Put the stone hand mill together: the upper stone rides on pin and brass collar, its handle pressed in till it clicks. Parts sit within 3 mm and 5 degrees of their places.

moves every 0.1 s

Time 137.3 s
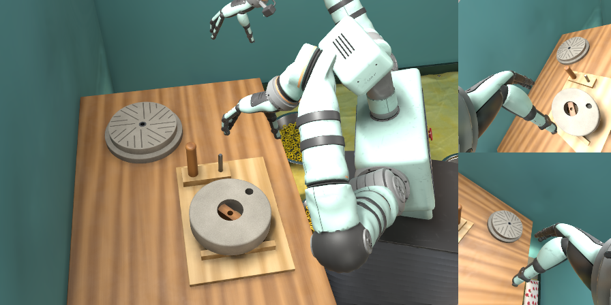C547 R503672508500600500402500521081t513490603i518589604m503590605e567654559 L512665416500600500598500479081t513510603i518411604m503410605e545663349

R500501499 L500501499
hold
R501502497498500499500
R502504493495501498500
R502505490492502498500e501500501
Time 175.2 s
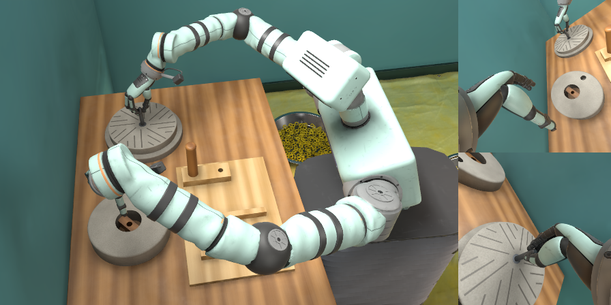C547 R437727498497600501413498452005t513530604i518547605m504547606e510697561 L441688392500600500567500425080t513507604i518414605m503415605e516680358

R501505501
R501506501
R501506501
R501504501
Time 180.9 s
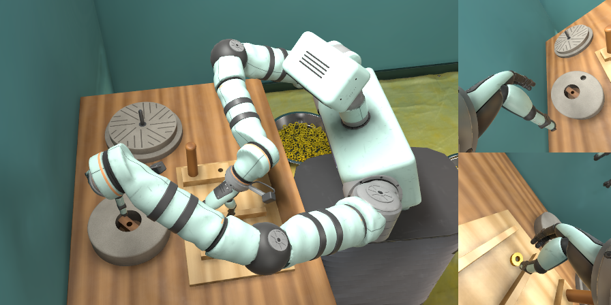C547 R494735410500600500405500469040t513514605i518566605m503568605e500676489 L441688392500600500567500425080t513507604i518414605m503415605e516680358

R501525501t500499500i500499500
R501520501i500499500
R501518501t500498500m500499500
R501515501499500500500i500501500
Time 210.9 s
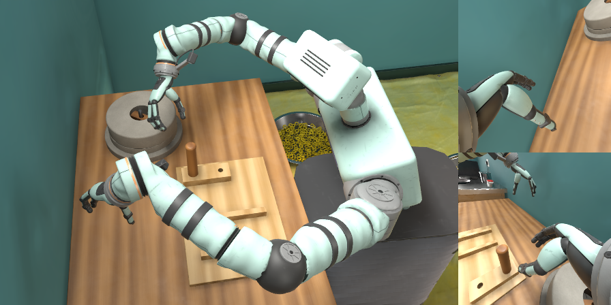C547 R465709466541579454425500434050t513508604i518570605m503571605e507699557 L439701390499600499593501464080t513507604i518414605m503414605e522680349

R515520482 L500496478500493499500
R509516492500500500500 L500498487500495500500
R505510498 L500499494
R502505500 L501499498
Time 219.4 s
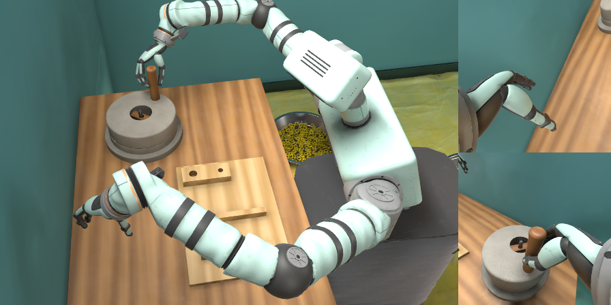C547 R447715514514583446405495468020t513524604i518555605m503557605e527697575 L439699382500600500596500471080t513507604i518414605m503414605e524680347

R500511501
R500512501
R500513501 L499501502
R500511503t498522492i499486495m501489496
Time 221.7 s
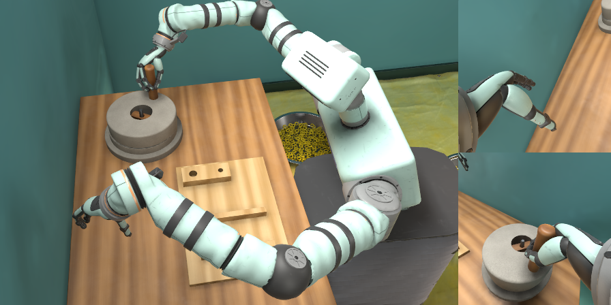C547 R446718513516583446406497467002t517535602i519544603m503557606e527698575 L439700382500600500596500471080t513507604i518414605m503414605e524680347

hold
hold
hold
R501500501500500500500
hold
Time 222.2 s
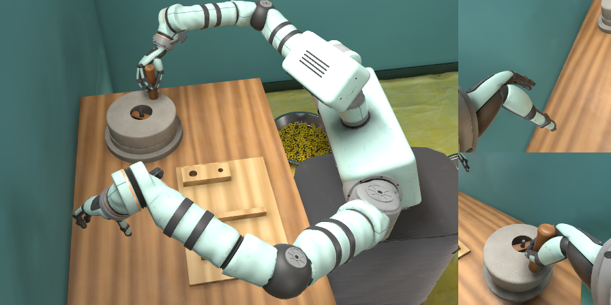C547 R447718513516583446406497467002t517535602i519544603m503556606e527698575 L439700382500600500596500471080t513507604i518414605m503414605e524680347

Rm501485493
hold
hold
R501500501500500500500t500515492i499492496
Rt501515493i498493497
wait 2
Rt501508496i500496498m500491497
R501501502t500500499i501500500m500499500
Rt500497499i501502500m500501500
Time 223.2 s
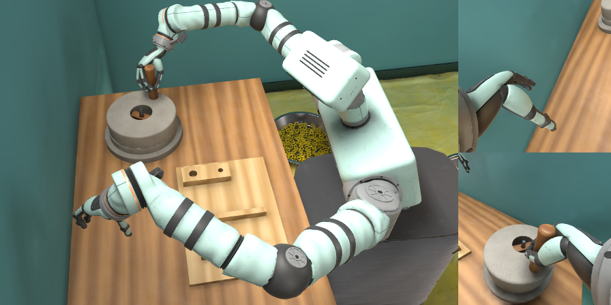C547 R446718512516582445406497467002t517535601i518544603m504555606e526698575 L439700382500600500596500471080t513507604i518414605m503414605e524680347

Rt499497500i501503501m500502500
Rt499497500i501503500m500502499
Rt499497500i501503500m500502499
Rt498490502i501510501m500507499
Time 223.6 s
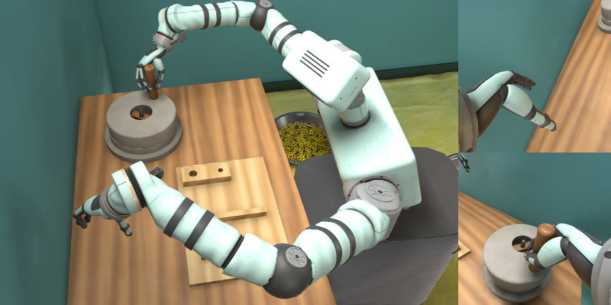C547 R446718513516582446406497467009t517531601i519547603m504558605e526698575 L439700382500600500596500471080t513507604i518414605m503414605e524680347

Rt497483502i500517502m499514499
Rt497480503i499520502m499514500
Rt498484501i499515501m499508500
Rt499491501i499508500m500501500
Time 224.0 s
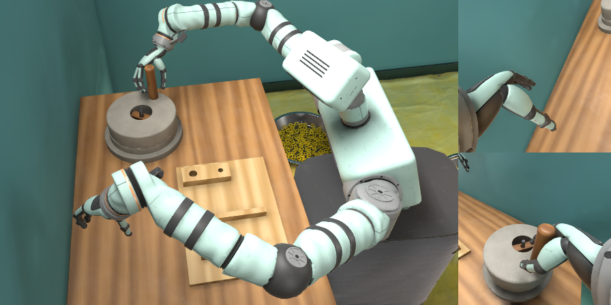C547 R446718513516583446406497467044t514512604i519567605m504572605e526698575 L439700382500600500596500471080t513507604i518414605m503414605e524680347

Ri499503500m500499500
hold
hold
R501498504500500501500t499497500i500503500m500503500
R499490510501501501500t499491500i500509500m500508500
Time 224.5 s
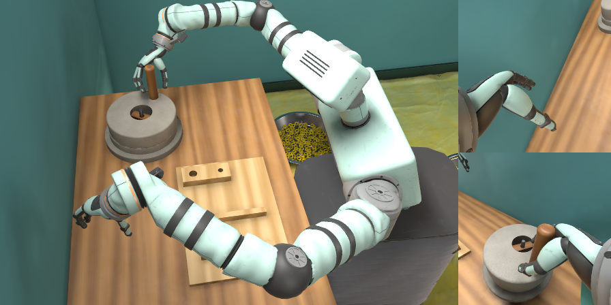C547 R446717513516583446406497467050t513508604i518571605m504571605e526698575 L439700382500600500596500471080t513507604i518414605m503414605e524680347

R497483516501501501500t500490500i500510500m500509500
R497479517t500492500m500507500
R496475517
R495469520
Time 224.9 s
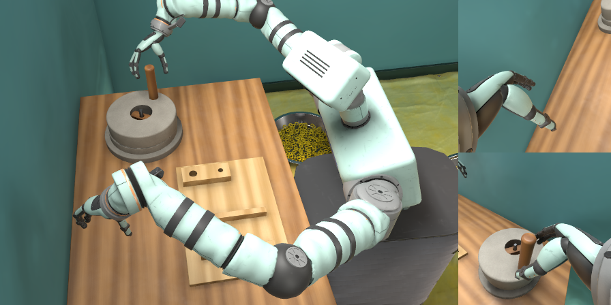C547 R445708520515583447405496468069t513498605i518580605m504580605e526696574 L439700382500600500596500471080t513507604i518414605m503414605e524680347

R495465521
R495466520
R496471518
R497480513
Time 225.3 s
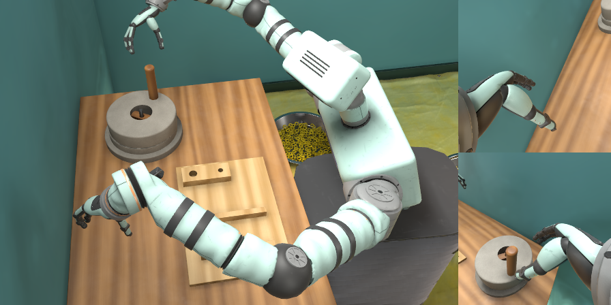C547 R442693528515583446405496468070t513498605i518580605m504580605e521692570 L439700382500600500596500471080t513507604i518414605m503414605e524680347

R498488508
R500495504
hold
hold
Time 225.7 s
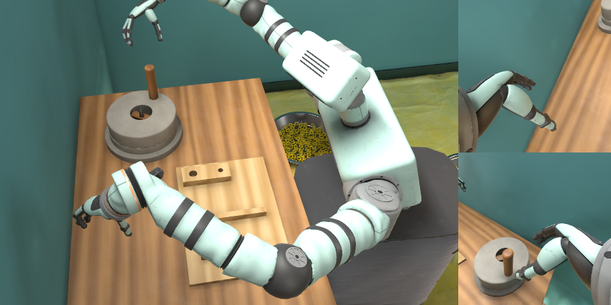C547 R442689530515583447405496468070t513498605i518580605m504580605e520691569 L439700382500600500596500471080t513507604i518414605m503414605e524680347

R504503501500503499500t500502500i500498500m500498500
R508505501500507498500t500505500i500495500m500495500
R514508501501512497500i500495500m500495500
R518510501501515496500t500505500i500495500m500495500
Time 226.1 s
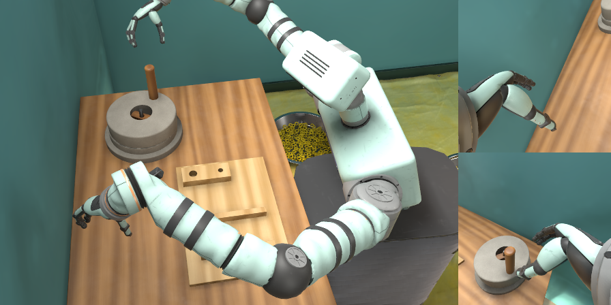C547 R445691530512583446402499478062t513502605i518576605m504577605e526690573 L439700382500600500596500471080t513507604i518414605m503414605e524680347

R520511500500516495500t500505500i500495500m500495500
R520512499500517495500t500505500i500495500m500495500
R519513499500517495500t500504500i500495500m500495500
R519513500500517495500t500504500i500495500m500495500
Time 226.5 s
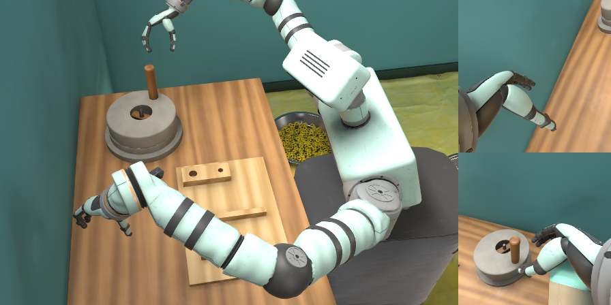C547 R452696529504583445400505501053t513506605i518571605m504572605e539687579 L439700382500600500596500471080t513507604i518414605m503414605e524680347

R517514499501517495500t500504500i500495500m500495500
R516515498501518495500t500504500i500495500m500495500
R515516496501518494500t500504500i500495500m500495500
R513518495500517494500t500504500i500495500m500495500
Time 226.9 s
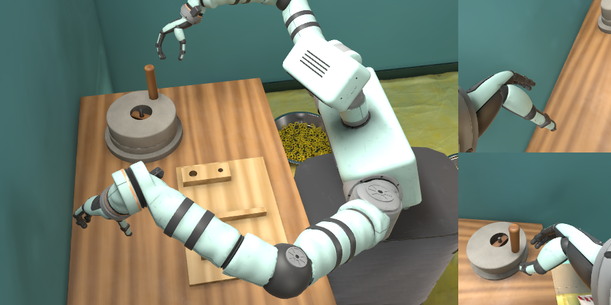C547 R460702528494584446406514531041t513511605i518565605m504565605e546685581 L439700382500600500596500471080t513507604i518414605m503414605e524680347

R511521494500517495500t500504500i500495500m500495500
R509523492501517495500t500504500i500495500m500495500
R507524491501518495500t500504500i500495500m500495500
R506525490501518495500t500505500i500495500m500495500
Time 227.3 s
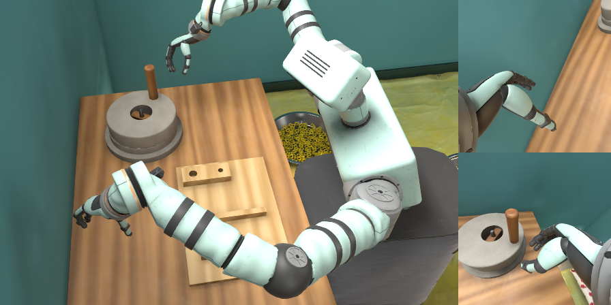C547 R463711525487585449417519552032t513515605i518560605m504560605e545685580 L439700382500600500596500471080t513507604i518414605m503414605e524680347

R505525491500517494500t500505500i500495500m500495500
R504523492500515495500t500505500i500495500m500495500
R502521493501510497500t500505500i500495500m500495500
R499519495501506498500t500505500i500495500m500495500
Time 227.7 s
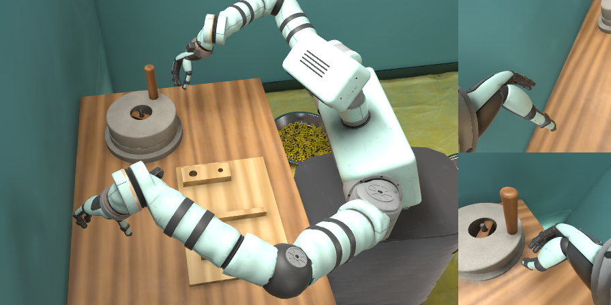C547 R465721520482586453433524570021t513520605i518554605m504554605e538688579 L439700382500600500596500471080t513507604i518414605m503414605e524680347

R498520496t500505500i500495500m500495500
R497521496t500505500i500495500m500495500
R495519496t500505500i500494500m500495500e494503499
R495517497t500505500i500494500m500495500
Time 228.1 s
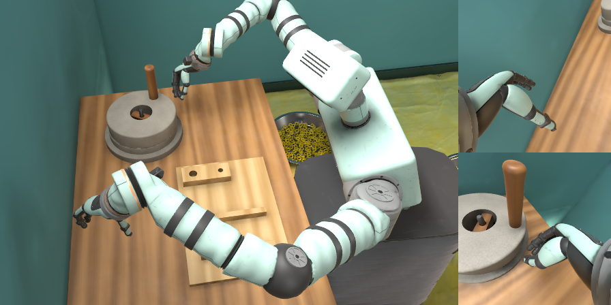C547 R463730518481587454436525573008t513526605i518547606m504547605e535691578 L439700382500600500596500471080t513507604i518414605m503414605e524680347

R495511497t500505500i500494500m500495500
R496505497t500506500m500496500
R497502498t500506500
R497501499t499506500
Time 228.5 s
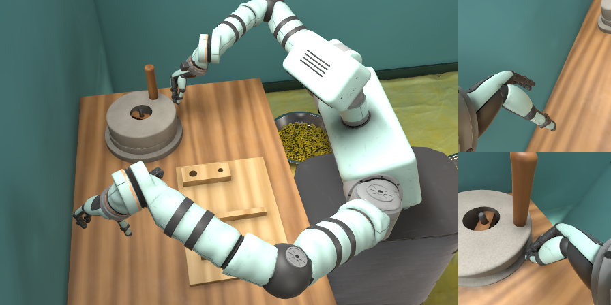C547 R461733516481587454436525573000t513531605i518542605m504543605e532692577 L439700382500600500596500471080t513507604i518414605m503414605e524680347

R498501499t500504498i500498499m500498499
R498501499t500504498
R498501499
Rt501506499
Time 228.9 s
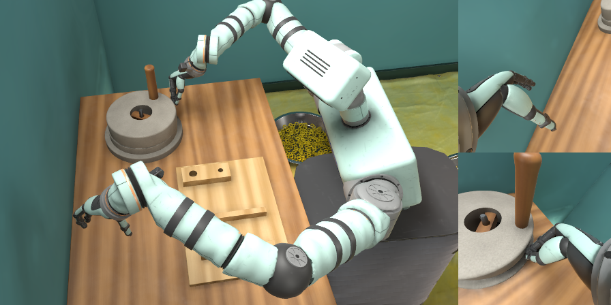C547 R460733516482587454436524573000t512532605i518539604m504541605e530693576 L439700382500600500596500471080t513507604i518414605m503414605e524680347

R499500499
R498500499
Rt501505498
Rt501504498i500501500
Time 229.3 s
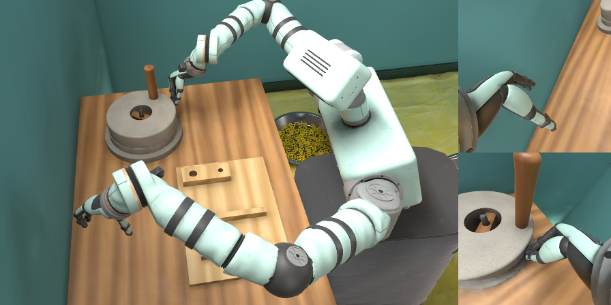C547 R460733516482587455436524573000t512532605i518539604m504541605e530693576 L439699382500600500596500471080t513507604i518414605m503414605e524680347

Ri500502500
Rt501505498i500501500
R499501499t501506498
R498501498
Ri501501500
R497501498t501505499
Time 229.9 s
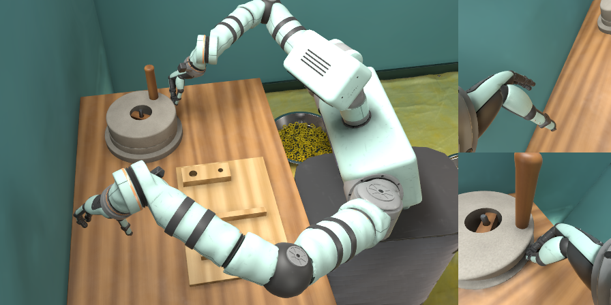C547 R460733515482587455436524573000t511532604i517538604m504541605e530693576 L439699382500600500596500471080t513507604i518414605m503414605e524680347

hold
Ri501502501
R498500498t501505498i501503501
hold
hold
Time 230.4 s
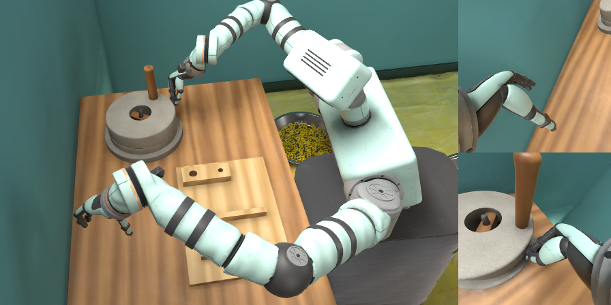C547 R459733515482587455436524573000t511532604i518538604m504541605e529693576 L439699382500600500596500471080t513507604i518414605m503414605e524680347

R503500503
R509499508t501504499i501504501
R514494513t501498500i501508502m500506501
R515488516t500487501i501519503m500517502
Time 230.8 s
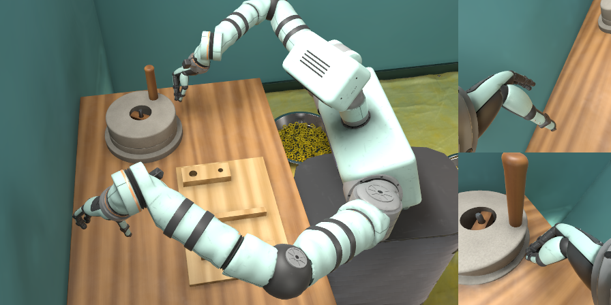C547 R463732518481587454436524573000t511532604i518540605m504542605e534691578 L439700382500600500596500471080t513507604i518414605m503414605e524680347

R513482517t500480500i501526501m500520501
R511477517t500482500m500515500
R508474518i499514498m500511499
R504473518
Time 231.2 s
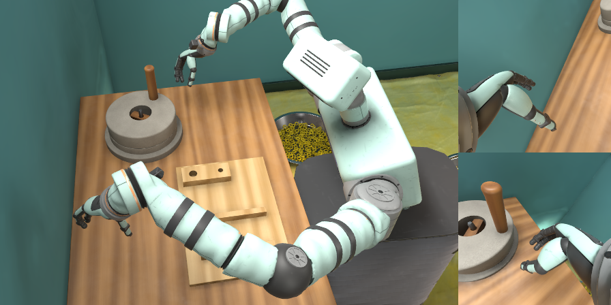C547 R467721525481587454436524573036t511514604i519564606m504561606e544686580 L439700382500600500596500471080t513507604i518414605m503414605e524680347

R501473517t501499500i499502499
R499474516m500502500
R498479514
R499485510t501501500
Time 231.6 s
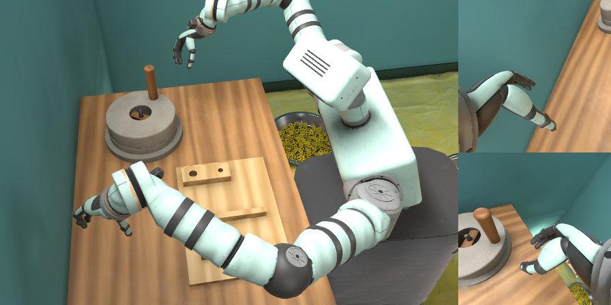C547 R467709532481587454436525573040t512513604i518566605m504565605e547684581 L439700382500600500596500471080t513507604i518414605m503414605e524680347

R500493506
R500499503
hold
hold
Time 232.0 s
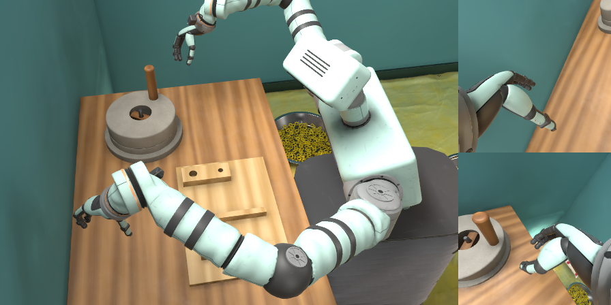C547 R467708533481587454436525573040t513513604i518566605m504565605e548684581 L439700382500600500596500471080t513507604i518414605m503414605e524680347

hold
hold
hold
hold
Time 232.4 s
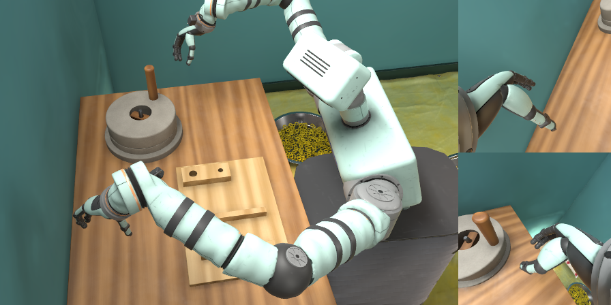C547 R467708533481587454436524573040t513513604i518566605m504565605e548684581 L439700382500600500596500471080t513507604i518414605m503414605e524680347

hold
hold
hold
hold
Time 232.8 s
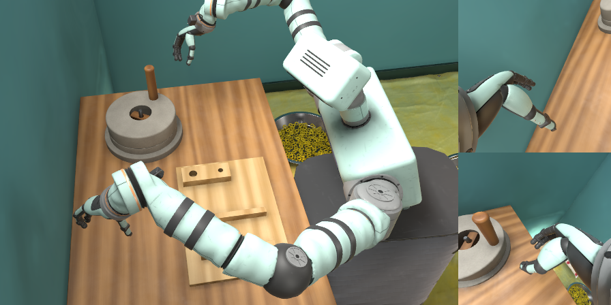C547 R467708533481587454436524573040t513513604i518566605m504565605e547684581 L439700382500600500596500471080t513507604i518414605m503414605e524680347

done
